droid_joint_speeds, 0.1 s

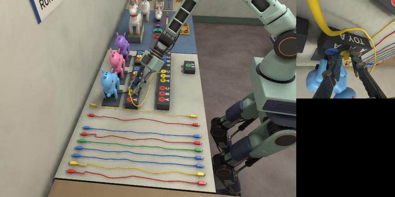R joints 21 50 11 104 83 31 39, 627 53 64, 45 54 -71, -77 64 0, 26. Torso joints 382. Base. Camera 419 800 749, 13 -70 -70, -98 -19 1

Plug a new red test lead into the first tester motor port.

[0.14, -0.35, -0.05, 0.31, -0.12, 0.14, 0.05, 0.81, 0.001, 0.000, 0.000, 0.00]
